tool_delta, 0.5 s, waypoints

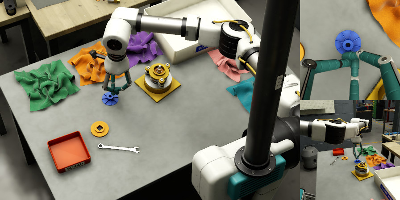R -35 1421 1015, 0 100 0, 77 0 64, 8, tips 0 3 196, 3 -13 196, 14 2 193. Base. Camera 1468, 5 82 57, 100 -6 0

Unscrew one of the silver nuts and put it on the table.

R500518424496499633508t500484504i509519504m474505506 B500500500
